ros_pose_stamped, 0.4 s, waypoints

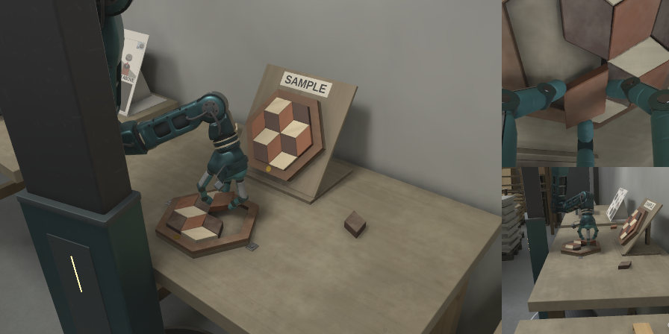R 165 -166 58, 7 25 -97, 25 93 26, 48, tips 0 -32 152, 28 16 152, -28 16 152. Base. Camera -704 -698 747, 76 40 -51, 44 -90 -4
pose: {position: {x: 0.1647, y: -0.1661, z: 0.0580}, orientation: {x: 0.132, y: 0.983, z: 0.130, w: 0.016}}
gripper: {position: 0.0477}
thumb: {thumb_x: 0.0000, thumb_y: -0.0319, thumb_z: 0.1523}
index: {index_x: 0.0278, index_y: 0.0160, index_z: 0.1519}
middle: {middle_x: -0.0282, middle_y: 0.0163, middle_z: 0.1518}
base: {forward: 0.0000, left: 0.0000, turn_left: 0.000}

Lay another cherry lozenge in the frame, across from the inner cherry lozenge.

pose: {position: {x: 0.1640, y: -0.1653, z: 0.0425}, orientation: {x: 0.131, y: 0.983, z: 0.130, w: 0.017}}
gripper: {position: 0.0329}
thumb: {thumb_x: 0.0000, thumb_y: -0.0229, thumb_z: 0.1494}
index: {index_x: 0.0197, index_y: 0.0100, index_z: 0.1489}
middle: {middle_x: -0.0202, middle_y: 0.0088, middle_z: 0.1488}
